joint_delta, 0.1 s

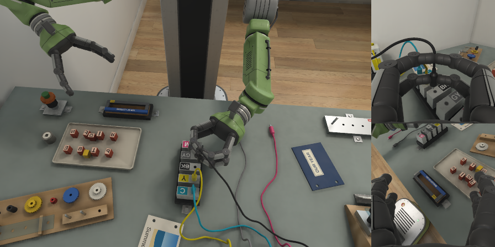R joints 64 -46 88 56 115 -147 66, 362 -333 151, 54 62 -57, 65 -74 -18, 126, tips 18 -74 147, 18 74 147, -18 74 147, -18 -74 147. L joints -11 -5 25 60 117 -42 -8, 620 -55 115, 70 -72 3, -72 -70 -1, 0, tips 18 7 131, 18 -4 131, -18 -9 129, -18 12 129. Torso joints 722. Base. Camera 859 -98 625, -55 3 -84, 7 100 -1

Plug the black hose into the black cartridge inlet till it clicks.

R501499501499501499500500 L481524478481521524466500t501478481i500531470m500530475r500470476 B500500500
